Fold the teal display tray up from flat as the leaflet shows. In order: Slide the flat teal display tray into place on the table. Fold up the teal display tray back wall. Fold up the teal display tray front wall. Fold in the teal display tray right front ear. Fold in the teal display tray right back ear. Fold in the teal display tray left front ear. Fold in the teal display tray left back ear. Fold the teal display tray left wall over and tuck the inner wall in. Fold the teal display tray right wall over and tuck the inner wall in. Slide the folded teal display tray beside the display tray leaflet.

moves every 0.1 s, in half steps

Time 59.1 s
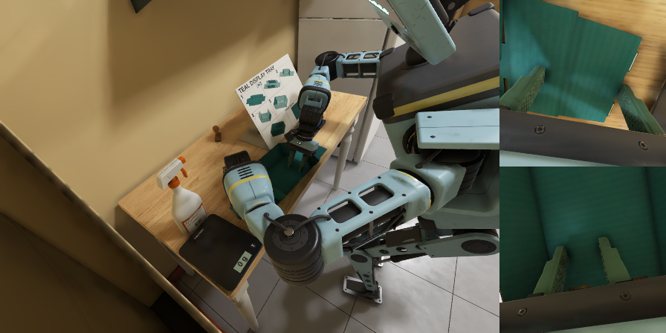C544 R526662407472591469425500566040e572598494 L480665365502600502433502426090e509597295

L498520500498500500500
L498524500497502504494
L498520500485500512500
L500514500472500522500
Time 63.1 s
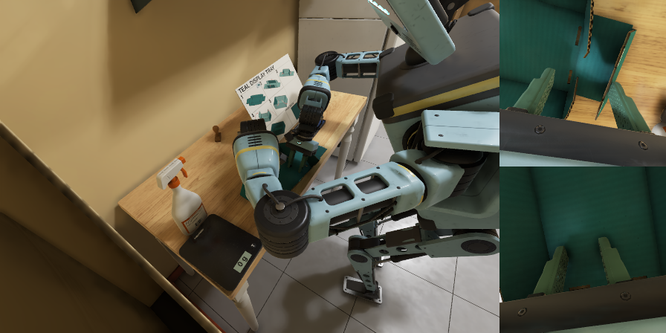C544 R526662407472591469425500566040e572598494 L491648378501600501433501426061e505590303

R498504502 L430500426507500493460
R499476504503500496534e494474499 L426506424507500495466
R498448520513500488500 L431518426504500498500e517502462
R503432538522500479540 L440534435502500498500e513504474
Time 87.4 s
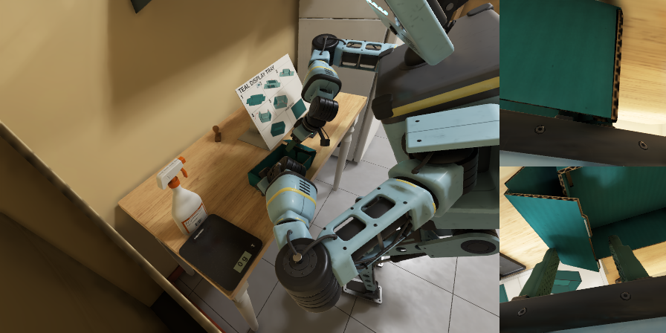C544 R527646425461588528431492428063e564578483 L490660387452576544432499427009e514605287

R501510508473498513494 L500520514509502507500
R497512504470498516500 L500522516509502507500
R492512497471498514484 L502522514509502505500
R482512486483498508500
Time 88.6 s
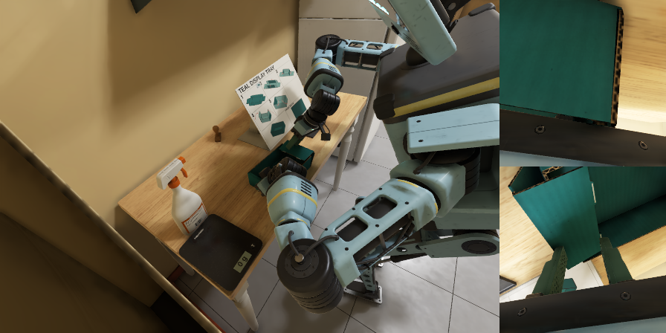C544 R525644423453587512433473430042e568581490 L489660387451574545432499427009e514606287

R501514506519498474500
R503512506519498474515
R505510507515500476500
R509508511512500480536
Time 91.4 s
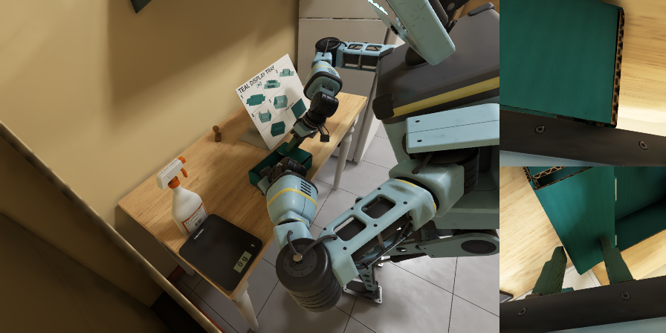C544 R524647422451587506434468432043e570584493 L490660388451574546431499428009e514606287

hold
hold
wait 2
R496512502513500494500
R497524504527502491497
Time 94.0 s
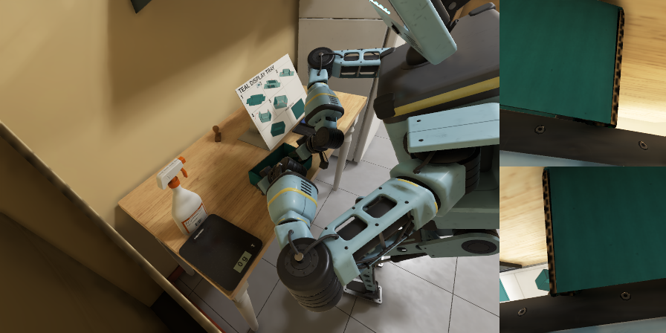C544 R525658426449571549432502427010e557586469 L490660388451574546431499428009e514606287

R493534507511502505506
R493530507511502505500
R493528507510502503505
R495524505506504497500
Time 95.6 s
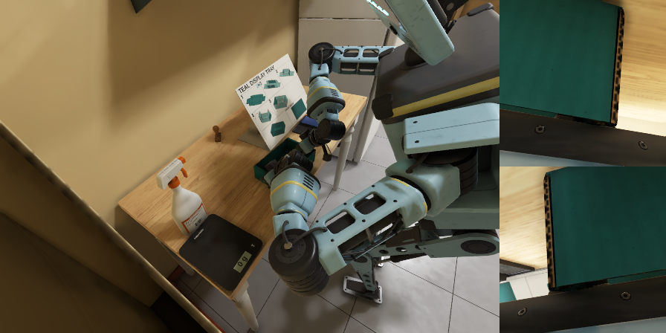C544 R531659435451575545433500426009e562584480 L496660397450573546432499426009e511610297

R541506568502496502500 L550506566e485534576
R541506568 L550506566504498501500e490536580
R541506568500498502500 L550506566504498501500e494534581
R538508564502498502500 L548508563502498504500e500532579
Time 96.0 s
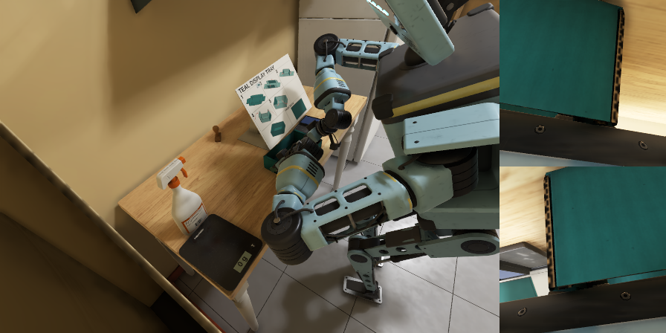C544 R539659448450575544434500425009e570581494 L505660408449573545434500425009e508616314

R525518543506498499500 L531518541499498506500
R508528519508498497511 L512528515495500509514
R501530508 L502528504497500508511
L502528502499498508500
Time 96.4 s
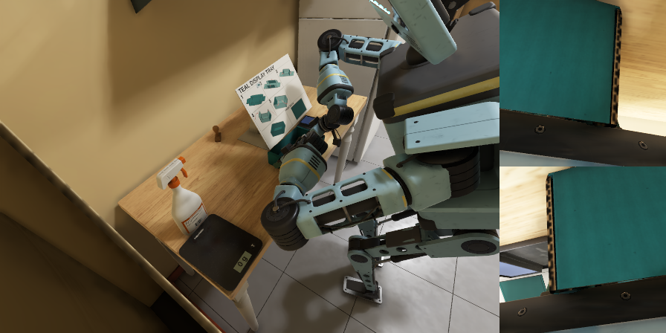C544 R544660454452576543436502424020e574580498 L510660415448574543434497425021e508617321

R501524508 L502526504
hold
hold
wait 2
R499494506507502507510 L504500503505498505510
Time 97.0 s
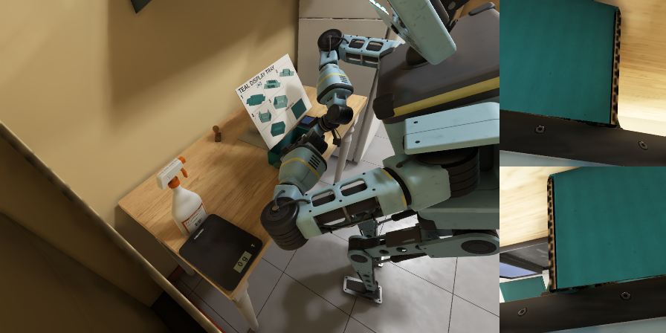C544 R544660454452577543436503424020e574580498 L510660414448574542434496425020e508617321

R497464506505502507530 L505474505504498503530
R496430500499500508500 L502436504504496502500e489474509
R503410496490500501535 L503416494501498494523e482452502
R515416504485500490500 L488444467489508491500
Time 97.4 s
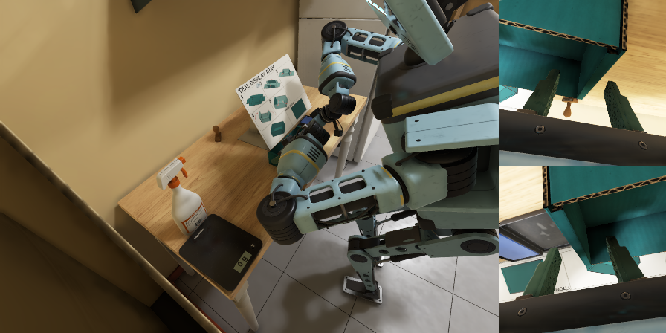C544 R544647454452578541435499424064e579571501 L511649415450575543434499425059e505612322

R524430517481500480536e577440549 L466480440477518495508
R534442528479500476500e593450555 L457498427471524497500
R541448535479500476521e604470558 L457500427471524495509
R550458544479500476500e612492557 L457502427471524495500
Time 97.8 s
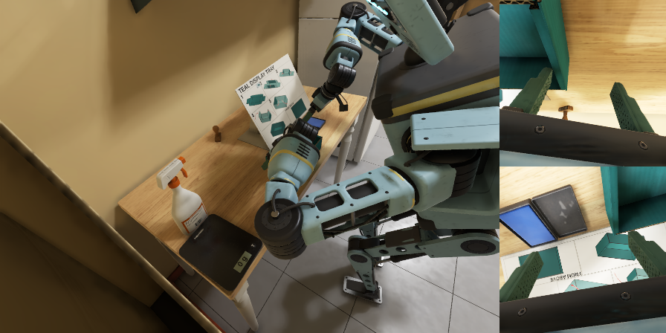C544 R551634460465589528435499424110e598561513 L502646400459584535423488437076e505602307

R550468548481500478500e609500547 L457502425471524495508
R532484532488500487500 L455504425469524496500
L455502425469524496509
L455502425471524495500
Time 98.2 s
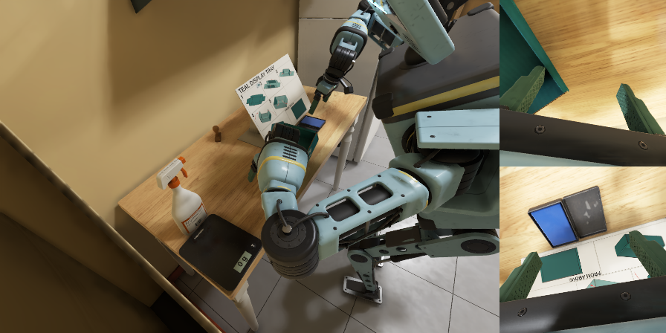C544 R558629467474595520435498424110e614562519 L494646386466591524414480453091e508595295

L457500425471524497508
R500500500 L457500427469524498500
L457498427471524497509e511478476
L457500427471524495500
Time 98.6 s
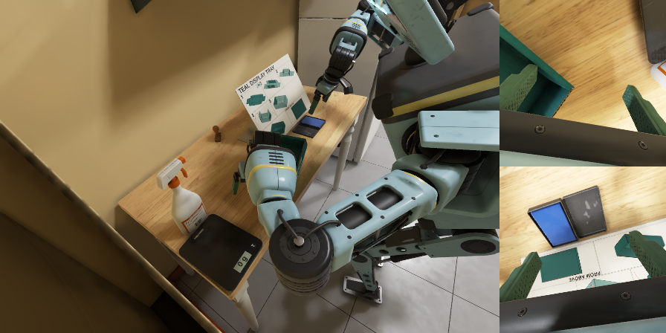C544 R558629466474595520435498424110e613561519 L483646368472596507406474478110e511591288

L455500427471524497500
L455500427471524497500
L457498425469524498500
L457500427469524498500
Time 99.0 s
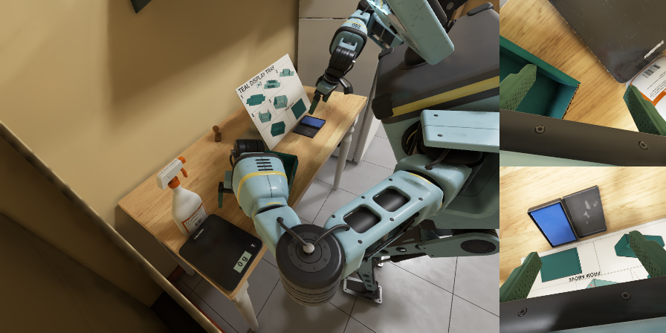C544 R558629466474594520435498424110e613561519 L474646352474596491403474502110e513589284

L455502427471524497500e505488491
L455502427471524497500
L457502427471524497500
L457508427471522497500
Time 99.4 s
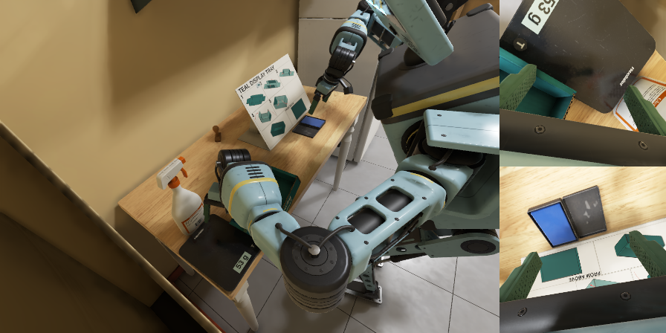C544 R558629466474594520435498424110e613562519 L464646336474593475405480524110e514587282

L455514427469522498500
L455516429469524498500
L455514429471524497500
L455514429471524497500e503500496
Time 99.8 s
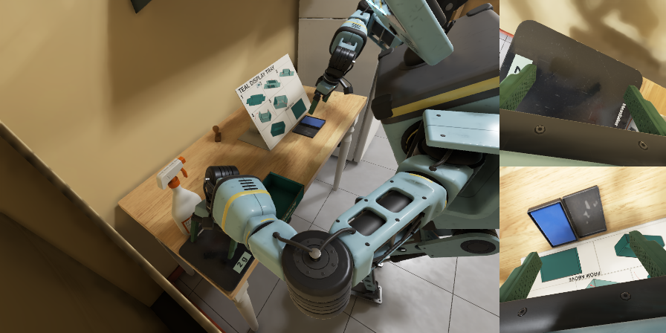C544 R558629466474595520435498424110e613562519 L454649320470586459411490544110e515588281

L455516429473524497500e503498496
L458528433480518498500e505504493
L464540440488510499500
L480528464
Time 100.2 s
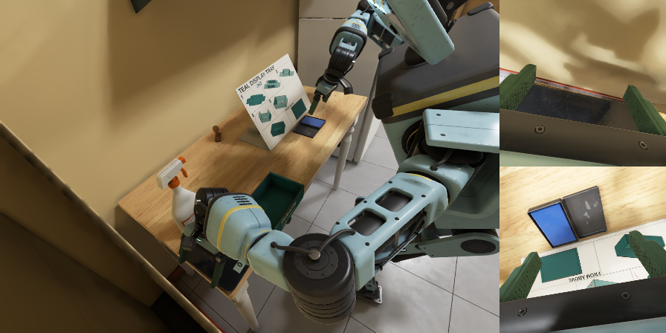C544 R558629466474595520435498424110e613561519 L446654306466580451417499556110e516589280

hold
hold
hold
hold
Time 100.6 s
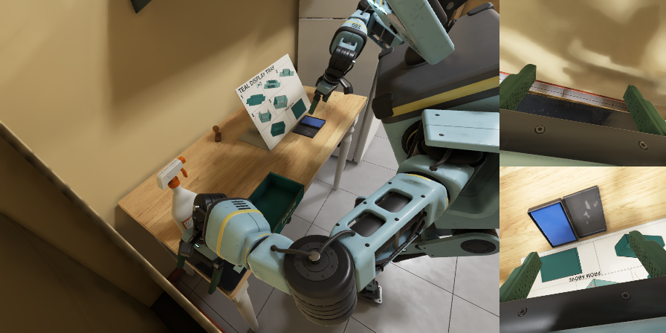C544 R558629466474595520435498424110e613561519 L444656304466580451418500557110e516589280

hold
R502500500 L502500502
R502500502
R502498502
hold
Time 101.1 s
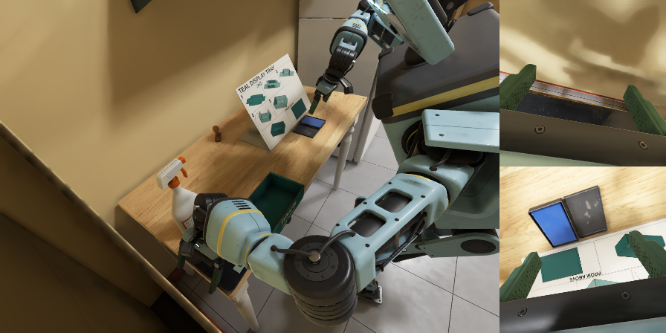C544 R558629467474595520435498424110e614561519 L445656304466580451418500557110e516589280

hold
hold
R478506472492512499500
R459510445484526498500
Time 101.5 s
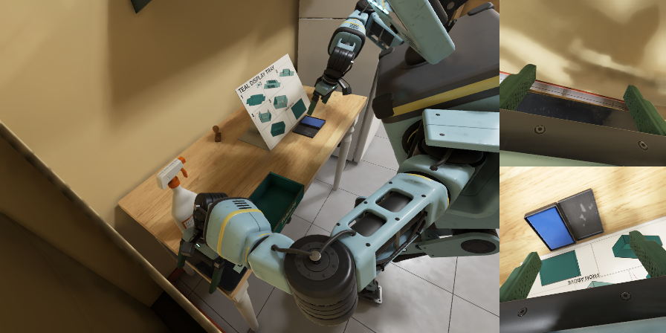C544 R556630463476595518430495429110e611561518 L445656304466580451418500557110e516589280

R449510432479530496500
R449508432479530496495e429498466 L500500500
R452510433479530496500e433502464
R452508435480530498492e442506467
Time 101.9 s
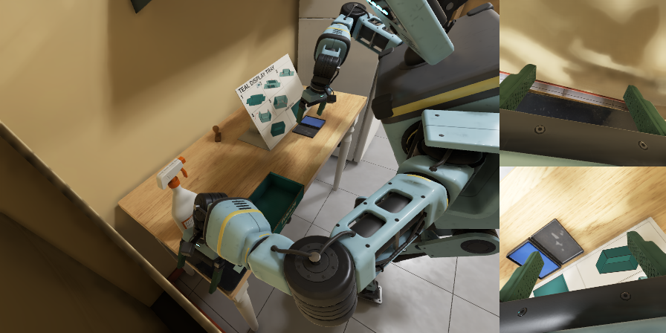C544 R545632448481598508415488448098e594561511 L445656304466580451418500557110e516590280

R452510435478530499500e448512468
R452510433478530499491e449514466
R452510435480530498500
R452508435480530498492
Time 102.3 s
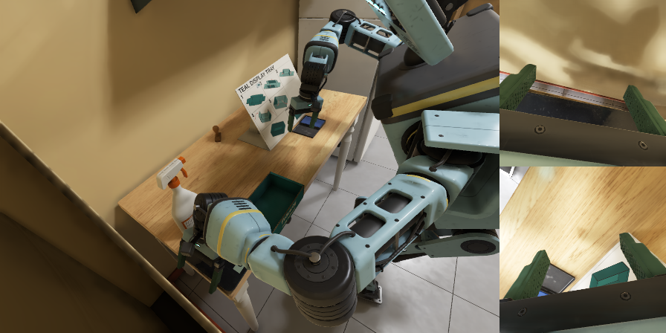C544 R534634434484599496406483472081e582564503 L445656304466580451418500557110e516590280

R450508436480530498500
R452510435480530498492
R452510433478530499500
R452510433478530499491e465520464
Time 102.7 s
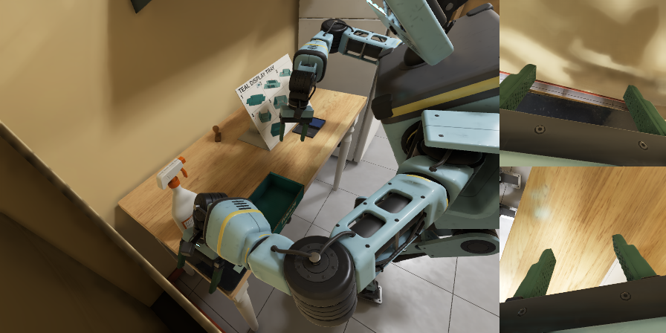C544 R523636419483597484402482497065e573569495 L445656304466580451418500557110e516590280

R452510435480530498500e465520460
R450508436480530498492e467522458
R450510436478530499500e471522461
R452510435478530499495
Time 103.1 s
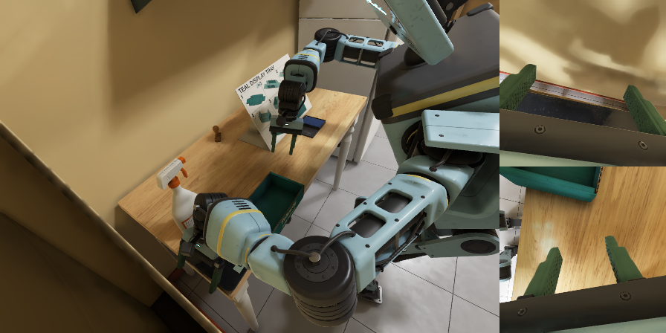C544 R512638405480594473403486522050e566574486 L445656304466580451418500557110e516590280

R452510435480530498500
R452510435480530498500
R452510433480530498500
R452510435480530498500
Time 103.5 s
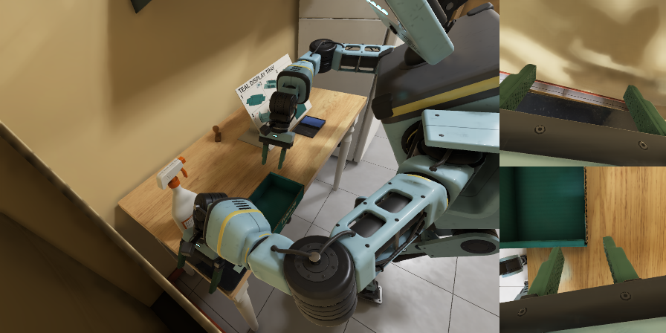C544 R503640392476591465410492542050e560580475 L445656304466580451418500557110e516590280

R450508436480530498500
R454508439480528498500
R471504463488518499500
R491502489
